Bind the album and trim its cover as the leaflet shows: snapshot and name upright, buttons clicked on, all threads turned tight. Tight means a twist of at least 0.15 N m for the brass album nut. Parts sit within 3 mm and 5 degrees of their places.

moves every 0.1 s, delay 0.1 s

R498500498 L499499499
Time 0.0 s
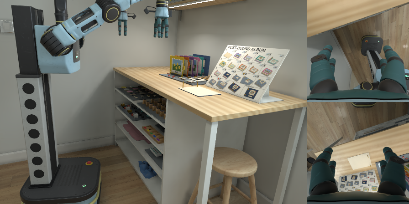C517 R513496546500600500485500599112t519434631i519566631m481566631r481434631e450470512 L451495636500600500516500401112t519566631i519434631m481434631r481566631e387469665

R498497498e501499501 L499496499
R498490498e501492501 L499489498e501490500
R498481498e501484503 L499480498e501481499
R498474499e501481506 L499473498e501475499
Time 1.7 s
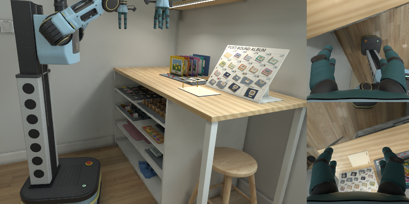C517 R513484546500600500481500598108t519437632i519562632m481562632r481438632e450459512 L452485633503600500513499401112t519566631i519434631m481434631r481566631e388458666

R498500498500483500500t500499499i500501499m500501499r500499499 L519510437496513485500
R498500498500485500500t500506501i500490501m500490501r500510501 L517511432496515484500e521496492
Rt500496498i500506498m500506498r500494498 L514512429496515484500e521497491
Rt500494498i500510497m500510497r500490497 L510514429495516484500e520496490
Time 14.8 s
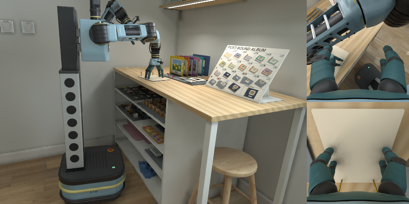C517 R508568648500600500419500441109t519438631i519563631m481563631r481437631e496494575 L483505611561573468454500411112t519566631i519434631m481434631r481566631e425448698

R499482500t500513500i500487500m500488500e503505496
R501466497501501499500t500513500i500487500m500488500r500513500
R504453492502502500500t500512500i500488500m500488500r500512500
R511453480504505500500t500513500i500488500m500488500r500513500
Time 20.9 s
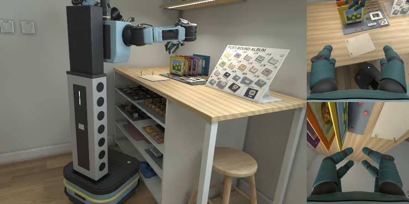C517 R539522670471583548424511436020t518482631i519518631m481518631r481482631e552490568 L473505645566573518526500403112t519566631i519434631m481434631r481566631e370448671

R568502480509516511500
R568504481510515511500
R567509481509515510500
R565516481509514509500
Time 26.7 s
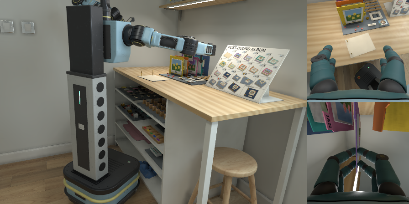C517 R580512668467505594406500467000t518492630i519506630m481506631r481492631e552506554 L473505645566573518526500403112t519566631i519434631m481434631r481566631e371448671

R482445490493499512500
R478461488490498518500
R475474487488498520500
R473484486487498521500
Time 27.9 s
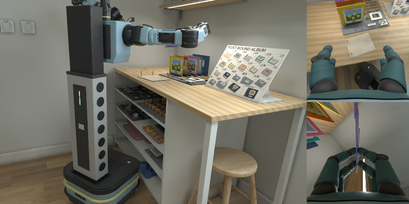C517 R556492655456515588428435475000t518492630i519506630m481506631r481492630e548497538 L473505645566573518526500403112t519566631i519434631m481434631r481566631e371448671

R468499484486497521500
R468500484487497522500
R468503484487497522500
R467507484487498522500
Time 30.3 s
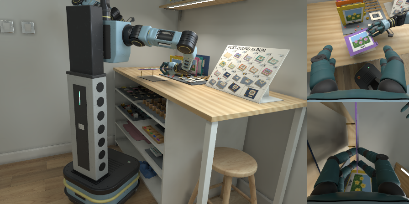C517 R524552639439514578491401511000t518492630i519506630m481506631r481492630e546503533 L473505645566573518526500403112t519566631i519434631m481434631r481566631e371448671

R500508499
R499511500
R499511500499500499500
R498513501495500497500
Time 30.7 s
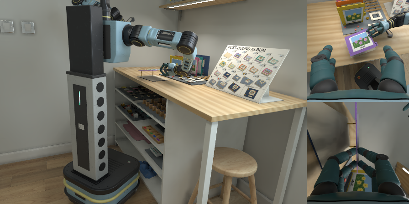C517 R524555640439514578492401512000t518492630i519506630m481506631r481492630e546504534 L473505645566573518526500403112t519566631i519434631m481434631r481566631e371448671

R497515502491500494500
R497515502486500490500
R497513501483500488500
R499510500481500486500
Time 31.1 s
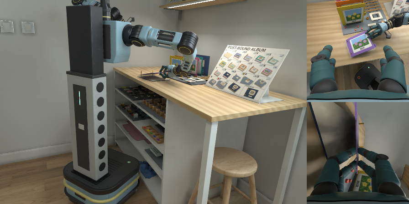C517 R523560640441529575484404524000t518492630i519506630m481506631r481492630e547504534 L473505645566573518526500403112t519566631i519434631m481434631r481566631e371448671

R500508499482500486500
R501506500484500488500
R501505500486500490500
R500503500490500493500i500465472m500462468r500539468
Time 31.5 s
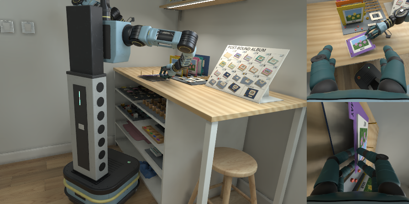C517 R523563640445547569473412539000t518491630i519505629m481506630r481491631e546502534 L473505645566573518526500403112t519566631i519434631m481434631r481566631e371448671

hold
Ri500466474m500463470r500540467
R499500499498500499500
hold
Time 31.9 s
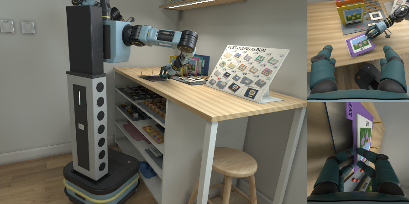C517 R524563640447554566469416544000t518490631i519505629m481505630r481491631e547502534 L473505645566573518526500403112t519566631i519434631m481434631r481566631e371448671

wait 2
Rt500521489i500473482m500471480r500533477
Rt500507497i500490495m500489495r500513494
Rt500499500i500501500m500501500r500499500
R499500500t500497500i500503500m500503500r500497500
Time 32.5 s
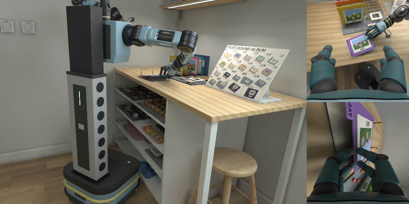C517 R524564640447554565469416545001t518488631i519505629m481506630r481489632e547502534 L473505645566573518526500403112t519566631i519434631m481434631r481566631e371448671

R499500500500500500500t500496499i500505500m500505500r500496499
Rt500494499i500510501m500511500r500493498
Rt500493500i500510502m500512501r500494499
Rt500497501m500507501r500497500
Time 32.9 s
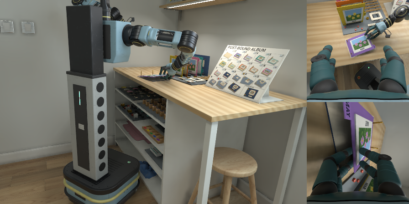C517 R524564640447554565469416545016t518481631i519514630m481515630r481482631e547502534 L473505645566573518526500403112t519566631i519434631m481434631r481566631e371448671

R500499498
R506497490
R513493481t500504499i500496499m500494499r500506499
R517486474497500497500t500507497i500492497m500491497r500510497
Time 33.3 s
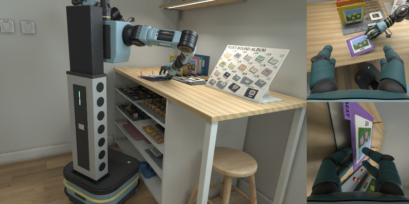C517 R525563638447554565469416545020t518481632i519517631m481518631r481482631e546502534 L473505645566573518526500403112t519566631i519434631m481434631r481566631e371448671

R518477473494500495500t500501500i500502500m500501500r500499500
R516467480489498491500i500504501r500496501
R515461490487495488500t500497501
R521467498487491485500
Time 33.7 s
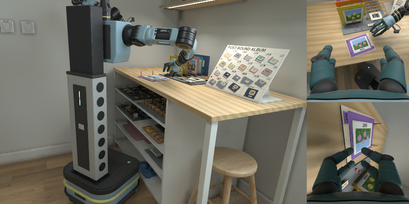C517 R530556630450562561464421550017t518483631i519516630m481516630r481484631e543498527 L473505645566573518526500403112t519566631i519434631m481434631r481566631e371448671

R528477504490486484500
R533488506493482484500
R536495508496480485500
R537499508497479485500
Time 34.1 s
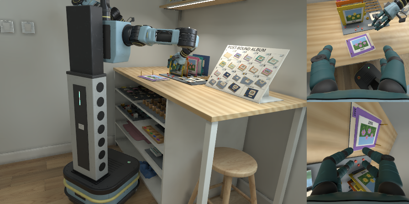C517 R541550631453577544441436549019t518482631i519518631m481518631r481482631e546499533 L473505645566573518526500403112t519566631i519434631m481434631r481566631e371448671

R537500509498478485500
R537500509498478485500
R536501509498478486500
R536501509498478486500e509502537
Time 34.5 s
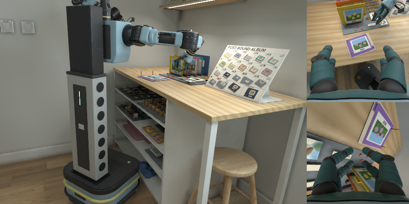C517 R553550633457584532422447534019t518482631i519518631m481518631r481482631e550501544 L473505645566573518526500403112t519566631i519434631m481434631r481566631e371448671

R537501508498478485500
R537501508498478485500
R537501508497478485500
R536501509497478485500
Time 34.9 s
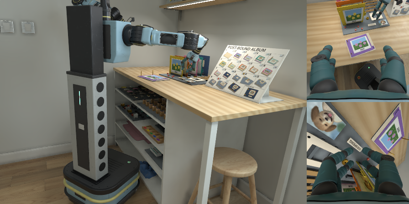C517 R564551635462590521411458517019t518482631i519518631m481518631r481482631e552502552 L473505645566573518526500403112t519566631i519434631m481434631r481566631e371448671

R536501509498478485500
R536501508498478485500
R536501508498478485500
R536501508498478485500
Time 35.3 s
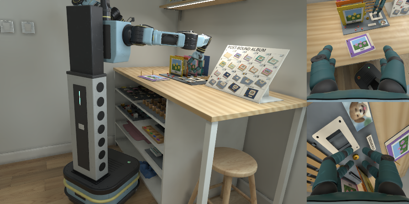C517 R578552638473596510404474492019t518482631i519518631m481518631r481482631e553501566 L473505645566573518526500403112t519566631i519434631m481434631r481566631e371448671

R536501508498478485500
R536501508498478485500
R536502508498478485500
R535506507498478485500
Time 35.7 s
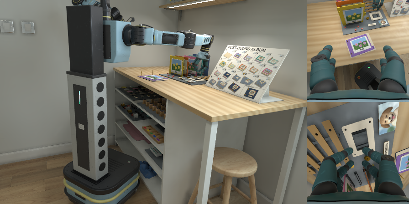C517 R590553640486599503406488469019t518482631i519518631m481518631r481482631e551500577 L473505645566573518526500403112t519566631i519434631m481434631r481566631e371448671

R533512507498479485500
R524519505498485489500
R514524503499491493500
R505519502
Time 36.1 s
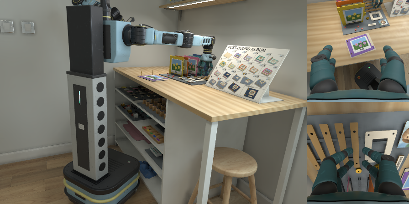C517 R599557641497600500412497453019t518482631i519518631m481518631r481482631e550500583 L473505645566573518526500403112t519566631i519434631m481434631r481566631e371448671

R501511501500498497500
hold
hold
hold
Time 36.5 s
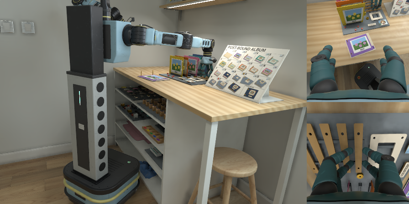C517 R600561642499600500413499451019t518482631i519518631m481518631r481482631e549502584 L473505645566573518526500403112t519566631i519434631m481434631r481566631e371448671

R497504501
R496509502
R496513502
R497513501
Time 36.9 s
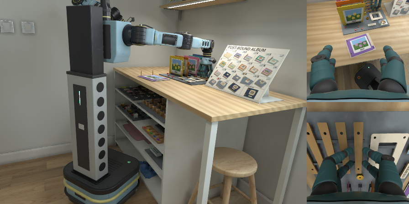C517 R599564642500600500413499451019t518482631i519518631m481518631r481482631e549503585 L473505645566573518526500403112t519566631i519434631m481434631r481566631e371448671

R497511500
hold
R498503499
hold
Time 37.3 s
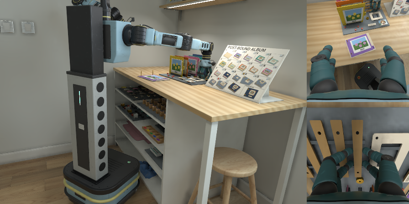C517 R599567643500600500413500451019t518482631i519518631m481518631r481482631e549504585 L473505645566573518526500403112t519566631i519434631m481434631r481566631e371448671

hold
hold
hold
hold
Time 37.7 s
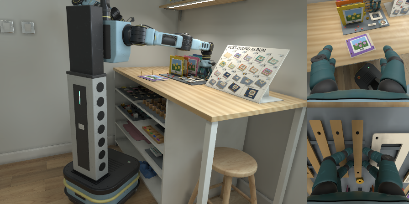C517 R599567642500600500413500451019t518482631i519518631m481518631r481482631e549505585 L473505645566573518526500403112t519566631i519434631m481434631r481566631e371448671

hold
hold
hold
hold
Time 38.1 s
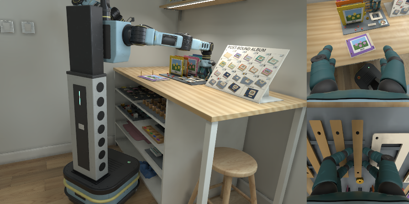C517 R599567642500600500413500451019t518482631i519518631m481518631r481482631e549505585 L473505645566573518526500403112t519566631i519434631m481434631r481566631e371448671

hold
hold
hold
hold
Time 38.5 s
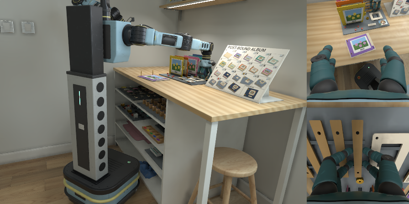C517 R599567642500600500413500451019t518482631i519518631m481518631r481482631e549505585 L473505645566573518526500403112t519566631i519434631m481434631r481566631e371448671

hold
hold
hold
hold
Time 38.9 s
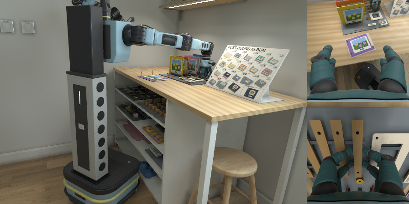C517 R599567642500600500413500451019t518482631i519518631m481518631r481482631e549505585 L473505645566573518526500403112t519566631i519434631m481434631r481566631e371448671

hold
hold
hold
hold
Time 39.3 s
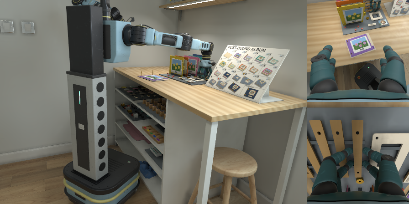C517 R599567642500600500413500451019t518482631i519518631m481518631r481482631e549505585 L473505645566573518526500403112t519566631i519434631m481434631r481566631e371448671

Rr500500499
hold
hold
Rr500500501
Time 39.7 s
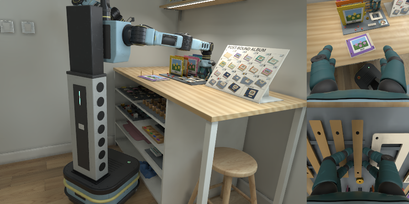C517 R599567642500600500413500451019t518482631i519518631m481518631r481482630e549505585 L473505645566573518526500403112t519566631i519434631m481434631r481566631e371448671

hold
hold
hold
hold
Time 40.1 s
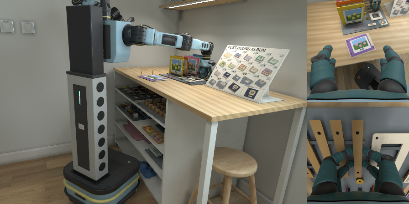C517 R599567642500600500413500451020t518482631i519518631m481518631r481482631e549505585 L473505645566573518526500403112t519566631i519434631m481434631r481566631e371448671

hold
hold
hold
hold
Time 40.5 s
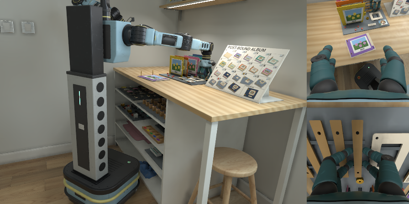C517 R599567642500600500413500451020t518482631i519518631m481518631r481482631e549505585 L473505645566573518526500403112t519566631i519434631m481434631r481566631e371448671

hold
hold
hold
hold
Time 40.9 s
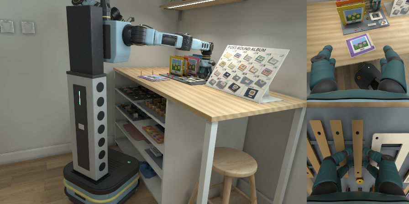C517 R599567642500600500413500451020t518482631i519518631m481518631r481482631e549505585 L473505645566573518526500403112t519566631i519434631m481434631r481566631e371448671

hold
hold
Rt500502500i500498500m500498500r500502500
Rt500503499i500496499m500495499r500505498
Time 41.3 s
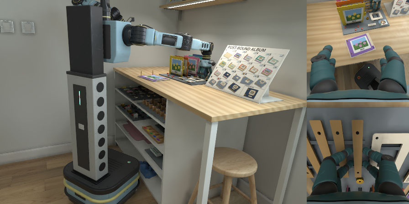C517 R599567642500600500413500451019t518482631i519518631m481518631r481482631e549505585 L473505645566573518526500403112t519566631i519434631m481434631r481566631e371448671

Rt500508497i500488496m500488496r500513495
Rt500512496i500482493m500482493r500520492
Rt500511495i500482492m500482492
R499491499t500510496
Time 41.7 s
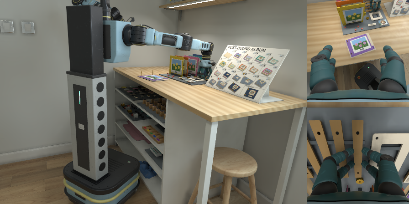C517 R599567642500600500413500451015t518485630i519516630m481516630r481485630e549505585 L473505645566573518526500403112t519566631i519434631m481434631r481566631e371448671

R500479499
R496462499501498499500
R491449498500495499500
R482443497500490500500
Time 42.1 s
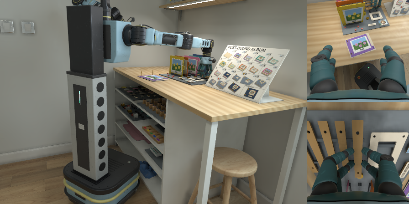C517 R599560643500600500413500450014t518485630i519516630m481515630r481485630e549503584 L473505645566573518526500403112t519566631i519434631m481434631r481566631e371448671

R473443497500484500500
R465451497500480500500
R460462496499477500500
R456474496499476501500
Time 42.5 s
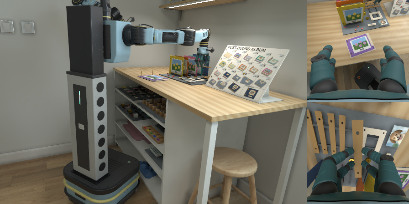C517 R591543642501600501423501436014t518485630i519515630m481515630r481485630e551496577 L473505645566573518526500403112t519566631i519434631m481434631r481566631e371448671

R453483496499476501500
R452490496499476501500
R451495496499476501500
R450497496499476501500
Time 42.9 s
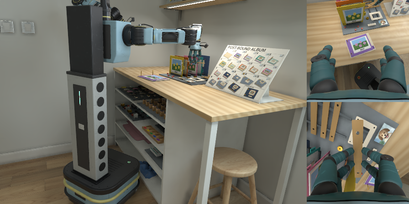C517 R576538641501600500442501418014t518485630i519515630m481515630r481485630e553495570 L473505645566573518526500403112t519566631i519434631m481434631r481566631e371448671

R450499496500476501500
R449500497500475501500e500497490
R449501497500475501500e500497494
R448504497499476501500e500499498
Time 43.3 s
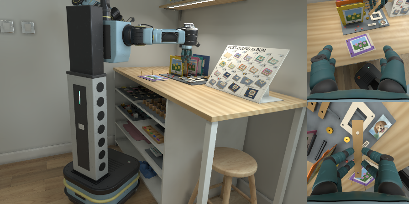C517 R559537640502600500469501405014t518485630i519515630m481515630r481485630e553495565 L473505645566573518526500403112t519566631i519434631m481434631r481566631e371448671

R448507496499476501500
R449516496499477501500
R450526496499479501500
R457530497500483501500
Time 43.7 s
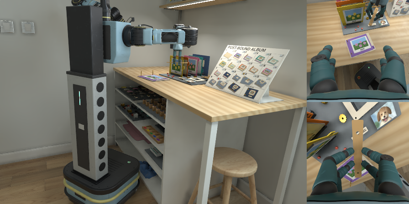C517 R543542639502600500494500400014t518485630i519515630m481515630r481485630e553496564 L473505645566573518526500403112t519566631i519434631m481434631r481566631e370448671

R466529497500487501500
R478521498
R488512498500496501500
hold
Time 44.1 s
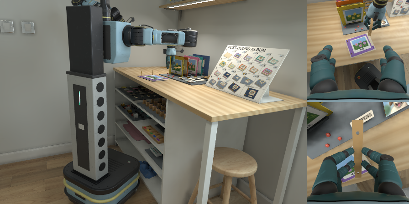C517 R535549639501600500505500400014t518485630i519515630m481515630r481485630e553498565 L473505645566573518526500403112t519566631i519434631m481434631r481566631e370448671

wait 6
R500500499
hold
hold
hold
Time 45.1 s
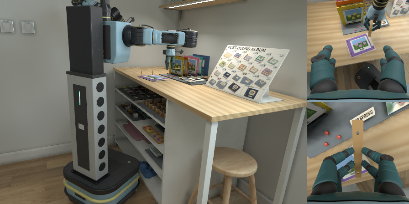C517 R535550639500600500506500400014t518485630i519515630m481515630r481485630e553499565 L473505645566573518526500403112t519566631i519434631m481434631r481566631e370448671

B500500503
B501502513
B503506530
B504510546
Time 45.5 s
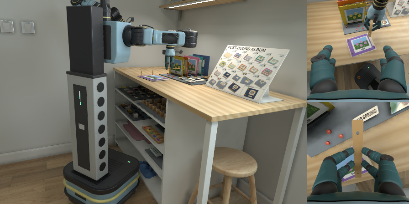C517 R532550644500600500510500400014t518485630i519515630m481515630r481485630e553499571 L470505648565573521530500405112t519566631i519434631m481434631r481566631e366448669

B504512557
B504512560
B504511557
B504509547
